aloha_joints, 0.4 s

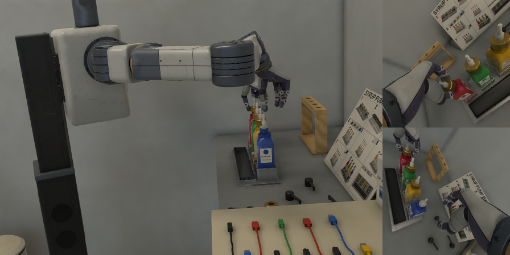R joints 88 55 -88 113 64 -63 45, 560 -180 272, 0 0 -100, 94 33 0, 49, tips 15 15 124, 24 79 125, 6 79 125, -10 40 66, -21 39 59. L joints 79 37 -88 82 71 -49 18, 668 136 191, 1 1 -100, -85 53 0, 30, tips 16 -24 124, 24 -69 125, 7 -70 125, -9 -41 57, -21 -40 52. Torso joints 729. Base. Camera -142 -1372 587, 32 91 -26, 93 -36 -9
[1.384, 0.650, -1.531, 1.439, 1.234, -0.856, 0.313, 0.32, 0.016, -0.024, 0.124, 0.024, -0.069, 0.125, 0.007, -0.070, 0.125, -0.009, -0.041, 0.057, -0.021, -0.040, 0.052, 1.538, 0.956, -1.538, 1.978, 1.112, -1.097, 0.789, 0.51, 0.015, 0.015, 0.124, 0.024, 0.079, 0.125, 0.006, 0.079, 0.125, -0.010, 0.040, 0.066, -0.021, 0.039, 0.059, 0.729, 0.000, 0.000, 0.000]

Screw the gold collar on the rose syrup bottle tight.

[1.322, 0.557, -1.369, 1.118, 1.792, -1.043, -0.795, 0.17, 0.017, -0.050, 0.116, 0.022, -0.057, 0.122, 0.006, -0.056, 0.120, -0.010, -0.043, 0.056, -0.021, -0.042, 0.051, 1.538, 0.956, -1.538, 1.978, 1.112, -1.097, 0.788, 0.51, 0.015, 0.015, 0.124, 0.024, 0.079, 0.125, 0.006, 0.080, 0.125, -0.010, 0.040, 0.066, -0.021, 0.039, 0.059, 0.729, 0.000, 0.000, 0.000]
